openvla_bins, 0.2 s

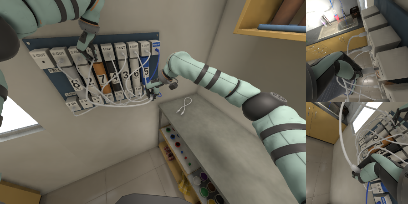R -5 -13 494, 0 78 63, -96 -19 23, 0, tips 10 37 102, 15 41 103, 5 37 53. L -272 -199 469, 4 40 92, 65 -71 28, 0, tips 10 -32 105, 16 -43 106, 5 -39 105. Base. Head 4 38. Camera 1503, 0 -77 -64

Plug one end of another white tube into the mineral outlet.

128 128 128 128 128 128 0 128 128 128 128 128 128 128 128 128 128 127 129 128 128 128 0 129 123 124 127 132 126 128 130 127 128 128 128 128 128
